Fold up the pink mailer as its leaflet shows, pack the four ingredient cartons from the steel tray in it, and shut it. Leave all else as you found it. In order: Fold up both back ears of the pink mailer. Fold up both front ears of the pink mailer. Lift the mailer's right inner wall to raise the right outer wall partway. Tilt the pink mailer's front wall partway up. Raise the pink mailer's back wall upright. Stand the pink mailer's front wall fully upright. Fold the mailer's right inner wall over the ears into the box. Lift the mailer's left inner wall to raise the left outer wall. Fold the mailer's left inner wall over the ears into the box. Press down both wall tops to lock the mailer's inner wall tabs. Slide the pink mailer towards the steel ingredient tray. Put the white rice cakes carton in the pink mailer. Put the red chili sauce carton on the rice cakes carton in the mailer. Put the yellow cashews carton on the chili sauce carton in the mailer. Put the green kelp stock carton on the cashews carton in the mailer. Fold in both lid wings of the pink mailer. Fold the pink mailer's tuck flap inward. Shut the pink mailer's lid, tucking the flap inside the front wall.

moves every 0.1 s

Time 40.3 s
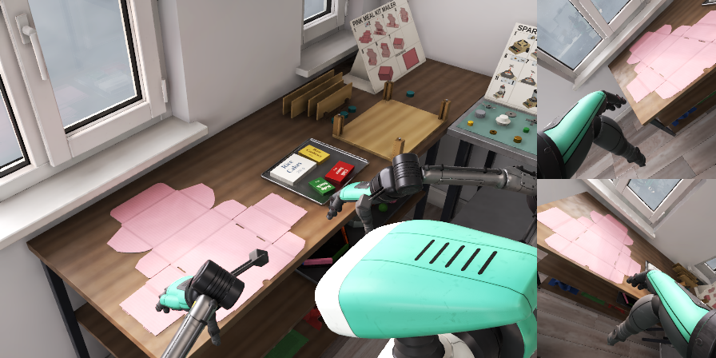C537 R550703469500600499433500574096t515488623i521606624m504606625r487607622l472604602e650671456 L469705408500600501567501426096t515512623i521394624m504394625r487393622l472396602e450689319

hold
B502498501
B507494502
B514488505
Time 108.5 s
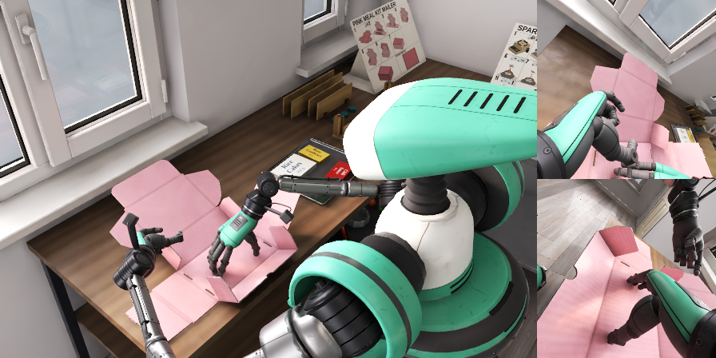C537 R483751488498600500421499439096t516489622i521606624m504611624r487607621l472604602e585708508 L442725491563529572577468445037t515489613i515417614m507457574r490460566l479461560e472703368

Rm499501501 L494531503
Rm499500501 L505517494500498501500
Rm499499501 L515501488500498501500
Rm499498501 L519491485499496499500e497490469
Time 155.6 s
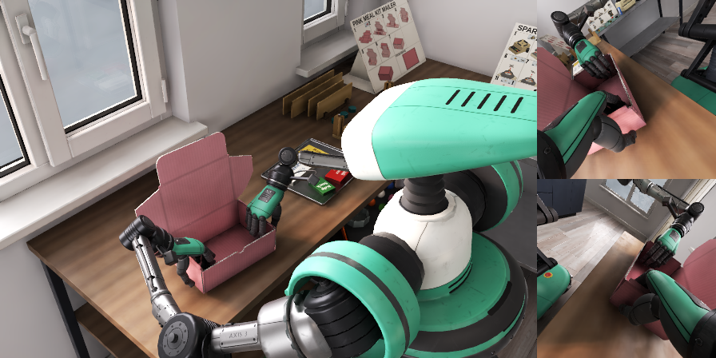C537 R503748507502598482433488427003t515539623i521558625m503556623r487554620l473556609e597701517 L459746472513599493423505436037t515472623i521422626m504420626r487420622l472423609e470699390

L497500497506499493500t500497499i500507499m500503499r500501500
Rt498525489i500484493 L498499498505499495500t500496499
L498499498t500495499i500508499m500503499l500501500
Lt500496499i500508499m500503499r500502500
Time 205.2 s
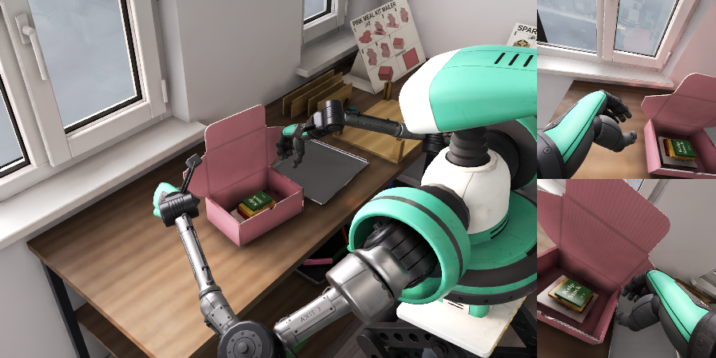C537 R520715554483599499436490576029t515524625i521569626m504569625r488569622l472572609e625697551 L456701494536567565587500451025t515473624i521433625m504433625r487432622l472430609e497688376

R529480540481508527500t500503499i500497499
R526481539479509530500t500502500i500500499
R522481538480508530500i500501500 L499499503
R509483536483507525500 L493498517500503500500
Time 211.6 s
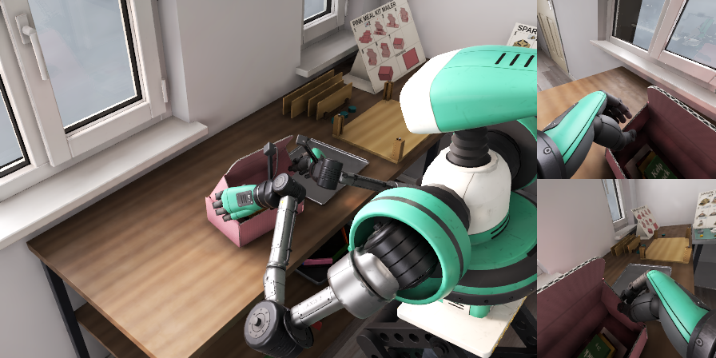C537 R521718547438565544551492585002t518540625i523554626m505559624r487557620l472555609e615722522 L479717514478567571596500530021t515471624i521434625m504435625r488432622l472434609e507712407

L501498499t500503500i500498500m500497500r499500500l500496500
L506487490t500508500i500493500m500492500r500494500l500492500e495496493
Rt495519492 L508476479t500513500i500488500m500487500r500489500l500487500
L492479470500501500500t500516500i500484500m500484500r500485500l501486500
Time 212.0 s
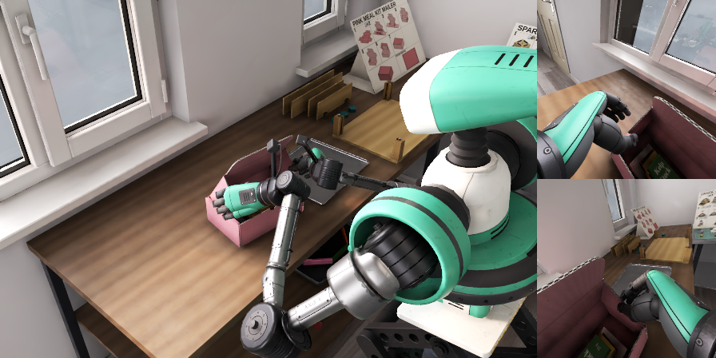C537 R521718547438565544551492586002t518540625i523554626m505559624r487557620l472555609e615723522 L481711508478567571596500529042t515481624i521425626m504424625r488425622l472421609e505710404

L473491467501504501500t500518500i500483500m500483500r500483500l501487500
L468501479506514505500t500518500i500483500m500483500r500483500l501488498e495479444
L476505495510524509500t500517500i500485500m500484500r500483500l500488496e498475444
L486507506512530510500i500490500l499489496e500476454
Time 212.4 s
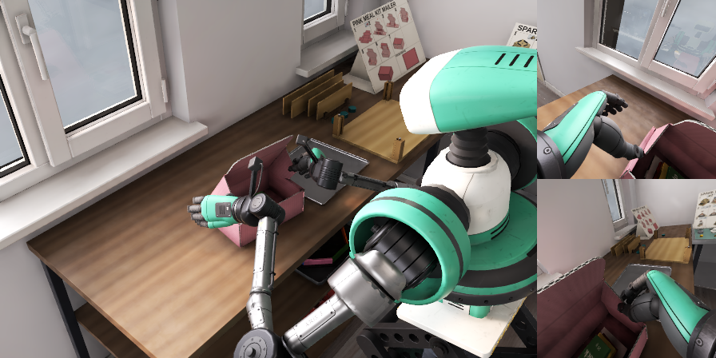C537 R521718547438565544551492585002t518540625i523554626m505559624r487557620l472555609e615722522 L470711502490558581600507507086t515504625i521403626m504403625r487402622l473404607e503703384

L491506511513532511500e501480467
L493506512514532511500e499485480
L494505512514531511500e495487492
L496506511513531511500
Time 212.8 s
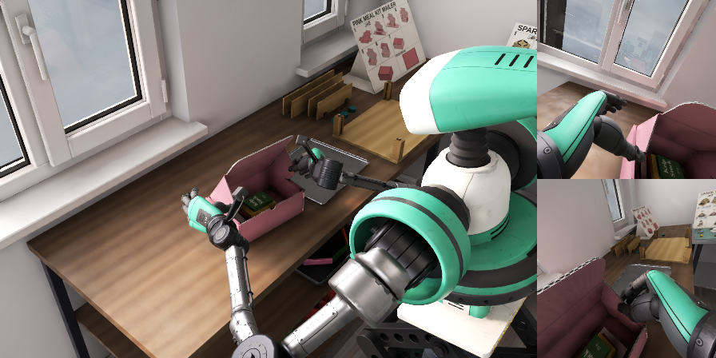C537 R521719547438565544551492585002t518540625i523554626m505559624r487557620l472555609e615723522 L469713507521543588591525466092t515507624i521400626m504400625r487399622l472401605e502696375

L497504511514531511500
L497504511514531511500
L498504511513531511500
L500504510513531512500
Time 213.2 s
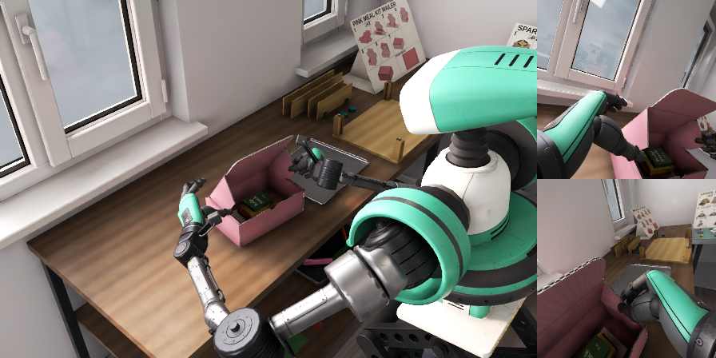C537 R521719547438565544551492585002t518540625i523554626m505559624r487557620l472555609e615723522 L469714511553533578563547438092t515507624i521400626m504400625r487399622l472401605e495691384

L502504509512529511500
L502503505507519507500
L501501502502508502500
hold
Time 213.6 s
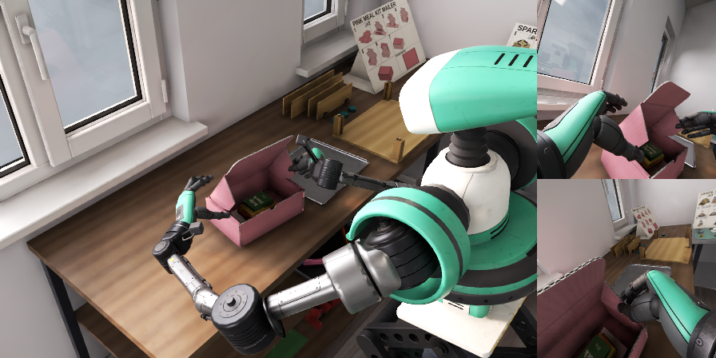C537 R521719547438565544551492585002t518540625i523554626m505559624r487557620l472555609e615723522 L470714512567531568544557431092t515507624i521400626m504400625r487399622l472401605e493693398

hold
hold
L500500501500500500500
Rt494517493i497488495m500501500 L505502504
Rt494516493 L512505510500499500500
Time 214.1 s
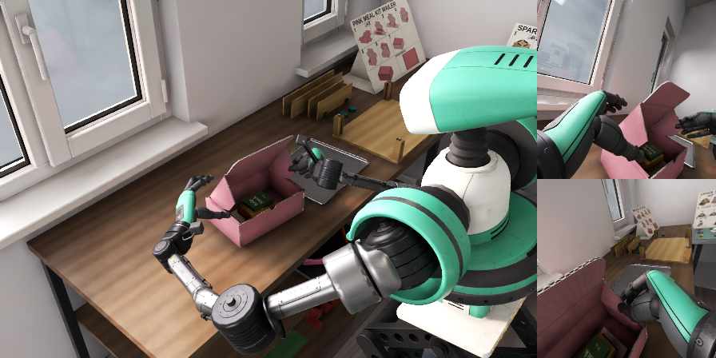C537 R521719547438565544551492585002t518540625i523554626m505559624r487557620l472555609e615723522 L470714512567531568544557431092t515507624i521400626m504400625r487399622l472401605e493693399

Rt494515494 L518508515
L520508517500499500500
Rt496515495i499489496 L516506514500499500500t500495500i500505500m500506500r500504500l500505502
L508503507t500489500i500510500m500511500r500510500l500510504
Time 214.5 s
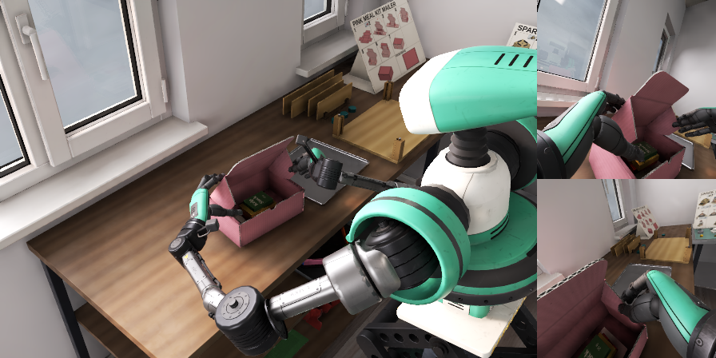C537 R521719547438565544551492585003t516539625i521553626m505560624r487557620l472555609e615723522 L478718519566531569545557431088t515505625i521402626m504402625r487400622l472403606e494696400

Rt496515494 L502501502t500489500i500510499m500512500r500511500l500506503
Li500498500m500501500r500506500l500502501
Lt500501500i500498500m500499500l500497499
Lt500497501i500501501m501500500
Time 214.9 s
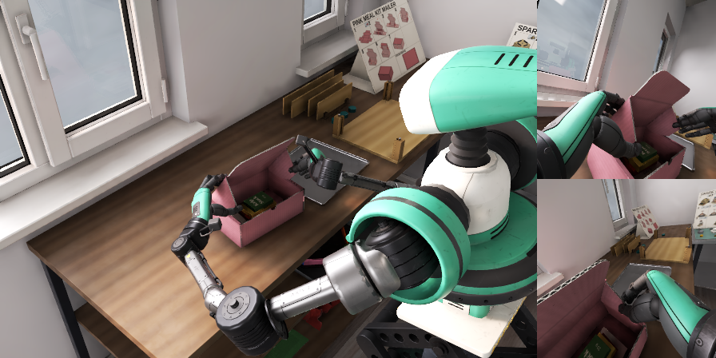C537 R521719547438566543551492585003t515539625i520553626m505560624r487557620l472555609e615723522 L479718519566531569545557431075t515496625i521406626m504407625r488409622l472409609e494696400

Lt500487500i500510500m500507500l500501500
Ll500503501
hold
Li499508500m500507499r500502500l500502500
hold
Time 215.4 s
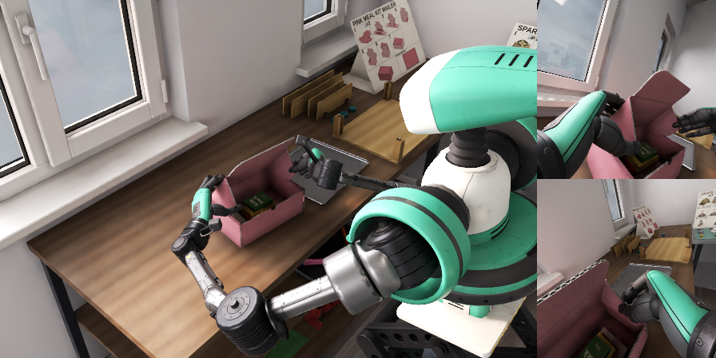C537 R521719547438566543551492585003t515539625i520553626m505560624r487557620l472555609e615723522 L479718519566531569545557432068t515492625i521409625m504409625r488409622l473412609e494696400

hold
Rt498507498i500495498 Lt500490500m500506500r500502500
Rt500501500i500501500
Rt500499500m500501500r500501500l500501500
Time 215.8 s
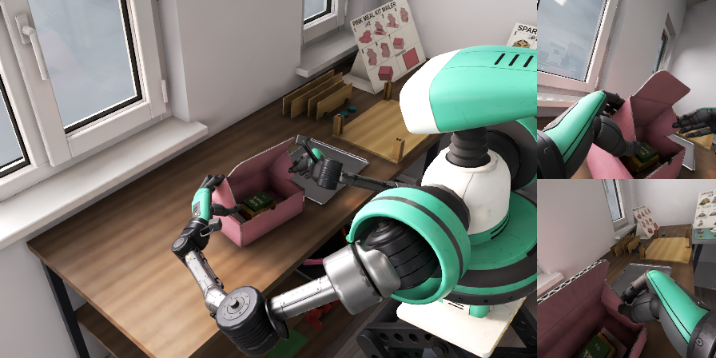C537 R521719547438566543551492586005t516537625i520554626m505560624r487557620l472555609e615723522 L479718519566531569545558432068t515492625i521409625m504409625r488409622l473413609e494696400

Rt500499500i500502500m500502500r500502500l500502500
Rt499498499i500502500m500503500r500503500l500503500
Rt499498499i500503500m500503500r500504500l500504500
Rt499490499i500512500m500509501r500509501l498511500
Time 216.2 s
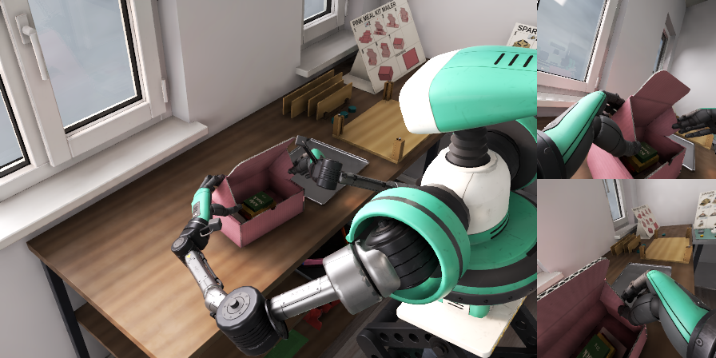C537 R521720548439566543551491586011t515535624i520558626m505563624r487561620l472559609e615723522 L479718519566531569545558432068t515492625i521409625m504409625r488409622l473413609e494696400

Rt500486500i500514499m500515501r500514501l500511500
Rt500484500i500516499m500516501r500512501l500516500
Rt500484500i500517500m500517501r500514501l501517500
Rt500487500i500514500m500514500r500513500
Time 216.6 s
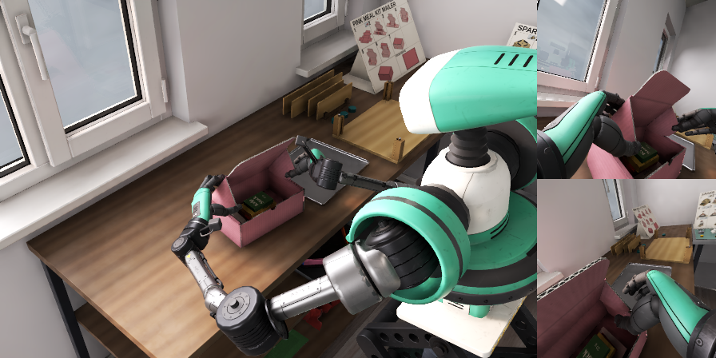C537 R521719548439566543551491586051t515515624i521579626m504584625r487579622l472580610e615723522 L479718519566531569545558432068t515492625i521409625m504409625r488409622l473413609e494696400

Rm500508500l501507500
Rt500496500m500501500r500503499l501504500
Rm500497500l500504500
Rm500496500
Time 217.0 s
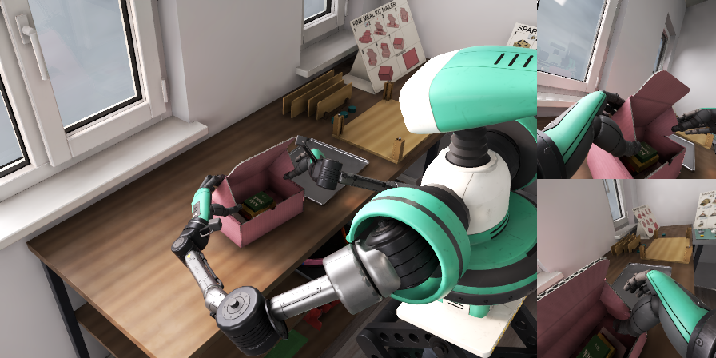C537 R521719548439566543551491586061t515509624i521584625m504587625r487584621l472587609e615723522 L479718519566531569545558432068t515492625i521409625m504409625r488409622l473413609e494696400

Rm500497500
R504492495e501503493
R512479487e500509480
R522470490e505510481
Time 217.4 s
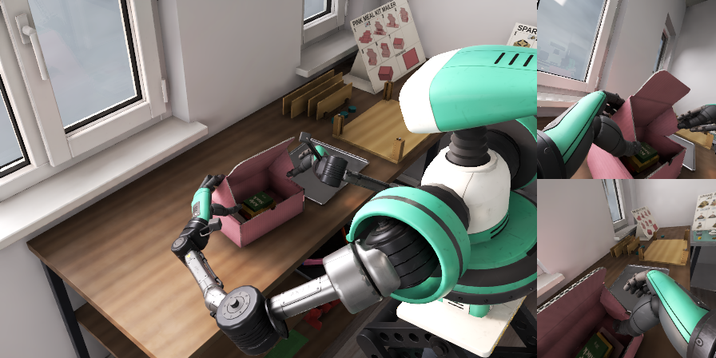C537 R523716545438566543551492586060t515509624i521584625m504585625r487584621l472587609e615724519 L479718519566531569545557432068t515492625i521409625m504409625r488409622l473413609e495696400

R532468504e512508488
R531469517501496498500e514506492
R521471522501489493500e509503497
R506473520501482487500e500496510
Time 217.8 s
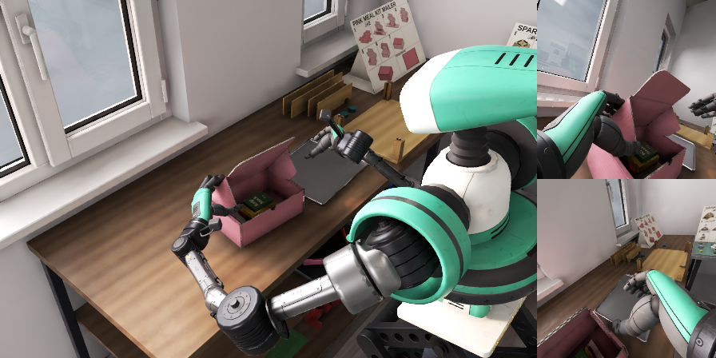C537 R535702551439570536541488591060t515509624i521584625m504585625r487584621l472587609e619727515 L479718519566531569545558432068t515492625i521409625m504409625r488409622l473413609e495696400

R490477516501476484500e491488522
R480481514502472482500
R477483512502471481500
R476483510501471481500 Lt499490500i501508501
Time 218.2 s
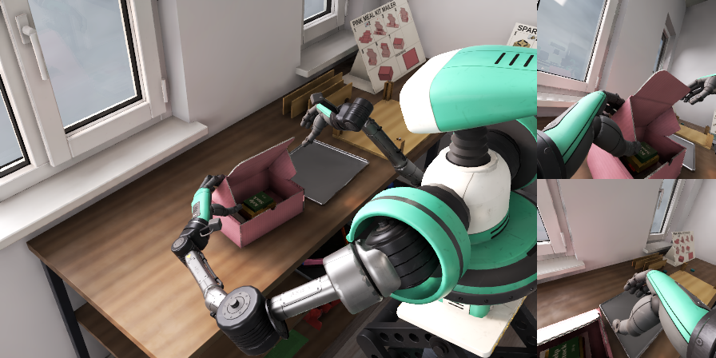C537 R528694555449585515499481598060t515509624i521584625m504585625r487584621l472587609e614721525 L479718519566531569545558432068t515492625i521409625m504409625r488409622l473413609e495696400

R476484509501471481500e478474527
R476485508501471481500e480469530
R476485507501472481500e479467527
R476486505501472481500
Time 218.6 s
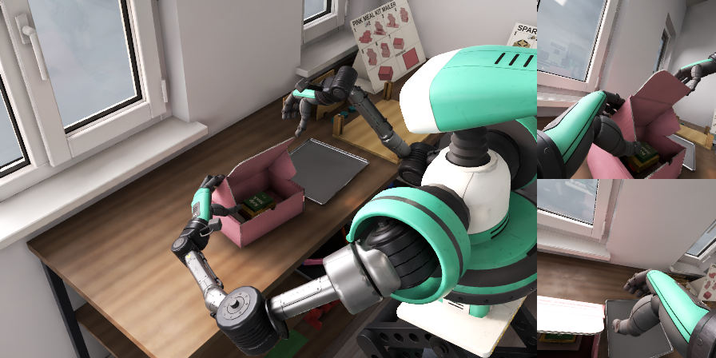C537 R519689558472596500455487589060t515509624i521584625m504585625r487584621l472587609e605709536 L479718519566531569545557432068t515492625i522409626m504409625r488409622l473413609e495696400

R476488504501471482500
R475489501501471482500
R473491496501472482500
R469495485501478485500e474466503
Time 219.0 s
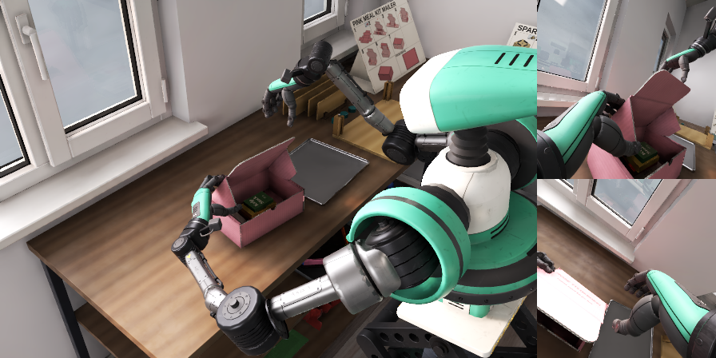C537 R510684558499600495423503563060t515509624i521584625m504585625r487584621l472587609e594694541 L479718519566531569545557432068t515492625i522409626m504409625r488409622l473413609e495696400

R466502472501487492500e480472501
R464507462500495497500e485477500
R464510458e486478498
R471512460e489482499
